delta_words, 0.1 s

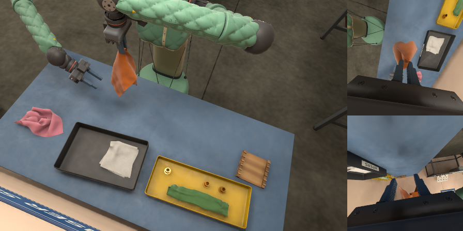R -298 939 640, 79 56 -25, 28 4 96, 46. L -130 623 579, 4 100 0, -29 1 -96, 11. Base. Camera 1089, 8 89 45, 100 -9 0

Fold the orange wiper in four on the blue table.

R near 1 L left 2 up 10 tipaway 0 close 5 B500500500
